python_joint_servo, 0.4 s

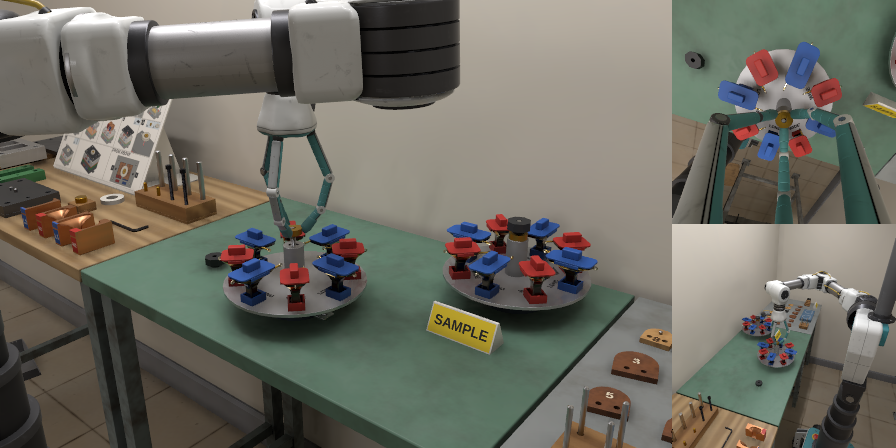R joints 98 50 -94 114 -88 89 -24, 438 -151 134, 0 0 -100, -5 -100 0, 22, tips 0 -18 199, 15 9 199, -16 9 199. Torso joints 326. Base. Camera -133 -880 496, 63 69 -36, 73 -68 -3
arm.servo_j([1.711, 0.880, -1.640, 1.987, -1.528, 1.553, -0.419])
arm.gripper.move(0.022)
arm.move_thumb(0.000, -0.018, 0.199)
arm.move_index(0.015, 0.009, 0.199)
arm.move_middle(-0.016, 0.009, 0.199)
torso.move(0.326)
base.move(0.000, 0.000, 0.000)

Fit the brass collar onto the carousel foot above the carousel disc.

arm.servo_j([1.689, 0.880, -1.649, 1.985, -1.549, 1.533, -0.421])
arm.gripper.move(0.008)
arm.move_thumb(0.000, -0.012, 0.198)
arm.move_index(0.005, 0.003, 0.196)
arm.move_middle(-0.007, 0.005, 0.196)
